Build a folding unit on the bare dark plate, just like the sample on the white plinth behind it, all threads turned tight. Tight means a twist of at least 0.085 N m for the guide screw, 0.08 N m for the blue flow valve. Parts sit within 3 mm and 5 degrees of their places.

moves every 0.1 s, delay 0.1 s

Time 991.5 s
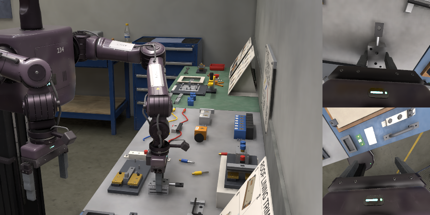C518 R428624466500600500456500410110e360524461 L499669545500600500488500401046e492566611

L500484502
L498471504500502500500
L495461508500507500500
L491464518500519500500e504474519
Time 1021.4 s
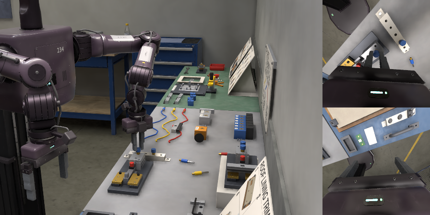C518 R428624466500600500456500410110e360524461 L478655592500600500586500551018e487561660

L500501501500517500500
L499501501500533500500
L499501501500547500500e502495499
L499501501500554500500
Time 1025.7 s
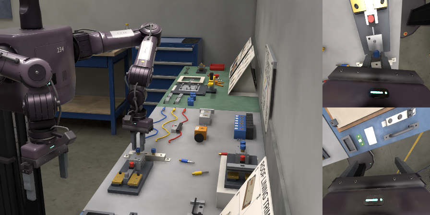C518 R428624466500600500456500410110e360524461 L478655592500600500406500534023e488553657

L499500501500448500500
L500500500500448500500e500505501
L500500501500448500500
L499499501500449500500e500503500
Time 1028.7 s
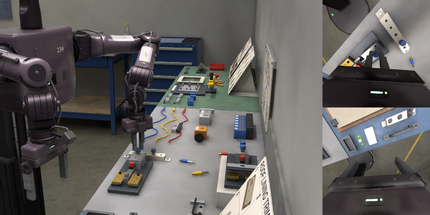C518 R428624466500600500456500410110e360523461 L478655592500600500586500551018e487561660

L500500501500525500500
L500500501500541500500
L500500501500551500500e501495497
L500500501500554500500
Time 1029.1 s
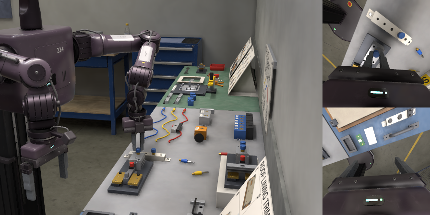C518 R428624466500600500456500410110e360524461 L478655592500600500600500506018e488560660

L500500501500554500500
L500500501500555500500e502494496
L500500501500555500500
L500500501500555500500
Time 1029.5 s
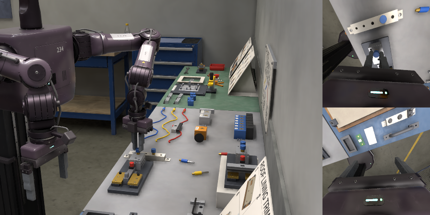C518 R428624466500600500456500410110e360524461 L478655592500600500571500430018e488557659

L500500501500555500500e501496498
L500500501500555500500
L500500501500554500500e502493495
L500500501499554500500
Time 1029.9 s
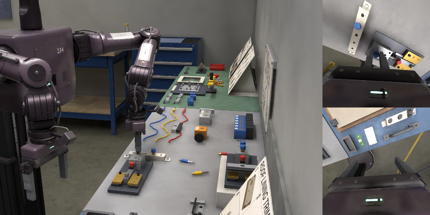C518 R428624466500600500456500410110e360524461 L478655592500600500506500400018e488556658

L500500501499555500500
L499500501500555499500
L499500501500555499500e502492494
L500500501500555500500
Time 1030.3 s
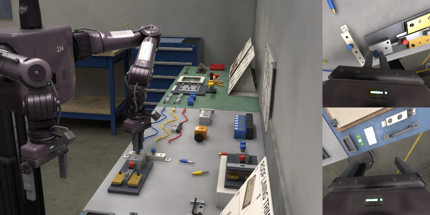C518 R428624466500600500456500410110e360523461 L478655592500600500423500436018e489553657

L500500501500555500500
L500500501500554500500
L500500501500554500500
L500500501500555500500e500503501
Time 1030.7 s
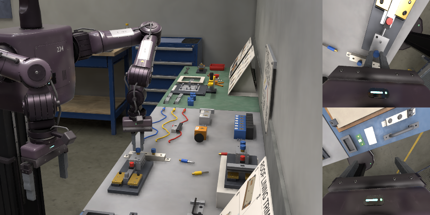C518 R428624466500600500456500410110e360523461 L478655592500600500401500513018e489551656

L500500501500555500500
L500500501500554500500
L500500501500555500500e501493496
L500500501500555500500
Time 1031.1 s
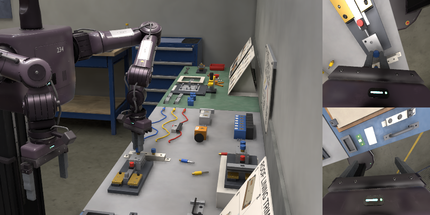C518 R428624466500600500456500410110e360524461 L478655592500600500435500576018e489551656

L500500501500542500500
L500500501500520500500
L500500501500505500500
hold
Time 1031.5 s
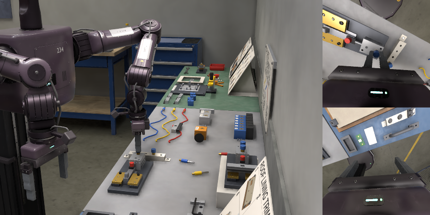C518 R428624466500600500456500410110e360524461 L478655592500600500489500599018e489549655

hold
L500500501500500500510
L500500501500500500505
hold
hold
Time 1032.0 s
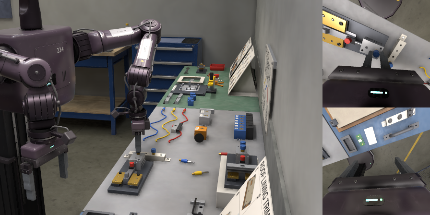C518 R428624466500600500456500410110e360524461 L478655592500600500489500599028e489549655

L498499501500488500500e501497497
L498499501500467500500
L499500501500453500500
L499500501500449500500
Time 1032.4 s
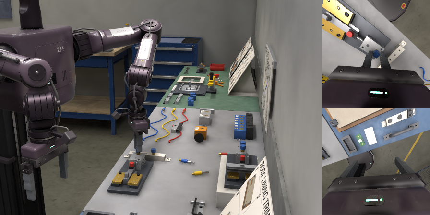C518 R428624466500600500456500410110e360524461 L478655592500600500458500591023e489549655

L500499501500449500500
L500499500500449500500
L499500501500449500500e500504500
L499500501500448499500
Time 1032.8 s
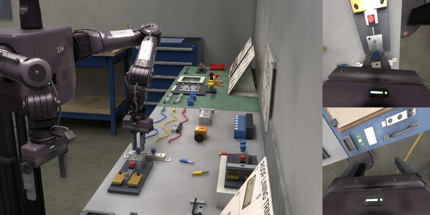C518 R428624466500600500456500410110e360524461 L478655592500600500403500525023e488553657

L499499501500448499500
L499499501500449500500
L499500501500449500500e500503501
L499500501500449500500
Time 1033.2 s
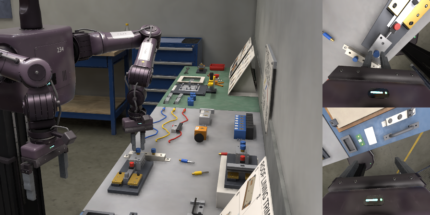C518 R428624466500600500456500410110e360524461 L478655592500600500414500449023e488555658

L499500500500449500500
L500500501500448500500
L499500501500448500500e500504500
L499499501500449500500
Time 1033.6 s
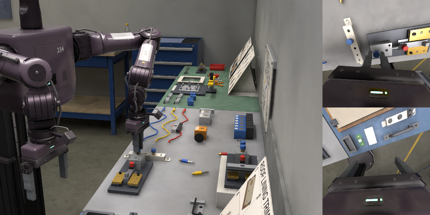C518 R428624466500600500456500410110e360524461 L478655592500600500466500406023e488557659

L499499501500449500500
L500500501500449500500
L499500500500449500500e501503499
L499499500500449500500
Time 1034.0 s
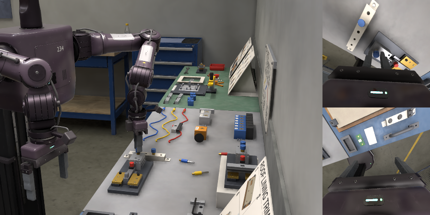C518 R428624466500600500456500410110e360524461 L478655592500600500550500414023e487559660

L499499501500448500500
L499499501500448500500
L499500501500460500500e501500499
L500500501500481500500
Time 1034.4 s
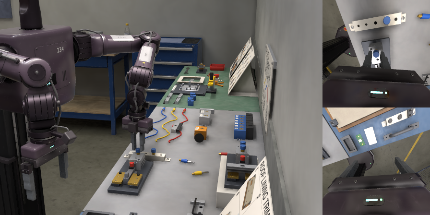C518 R428624466500600500456500410110e360524461 L478655592500600500595500468023e487561660

hold
hold
L499500501500501500477
hold
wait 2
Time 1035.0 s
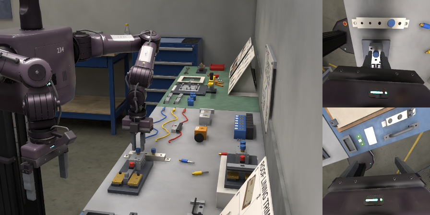C518 R428624466500600500456500410110e360524461 L478655592500600500596500472023e487561660

hold
hold
L500499500500504500500
L499500500500511500500
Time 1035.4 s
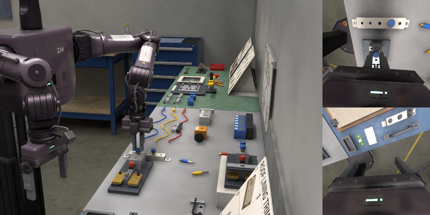C518 R428624466500600500456500410110e360524461 L478655592500600500596500471018e487561660

L499500501500524500500
L499500501500538500500
L500500501500547500500
L500500501500549500500
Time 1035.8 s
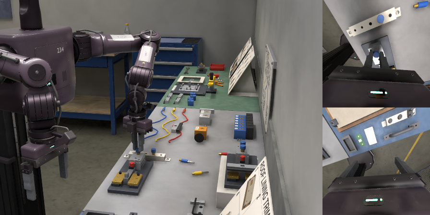C518 R428624466500600500456500410110e360524461 L478655592500600500574500433018e487560660

L500500501500550500500e503494496
L499500501500550500500
L499500501500549500500
L499499501500550500500
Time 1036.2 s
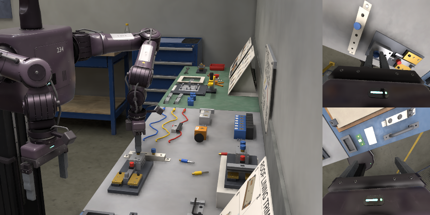C518 R428624466500600500456500410110e360524461 L478655592500600500508500400018e488558659

L499499501500550500500e502494496
L499499501500550500500
L499500501500550500500
L499499501499550500500
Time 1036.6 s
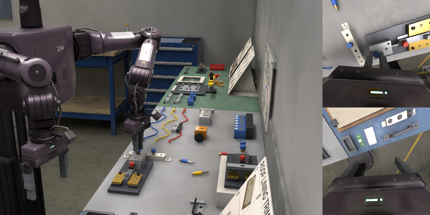C518 R428624466500600500456500410110e360523461 L478655592500600500430500429018e488556658

L499499501499550500500e500493498
L500499501500550500500
L500499501500550500500
L500499501500549500500
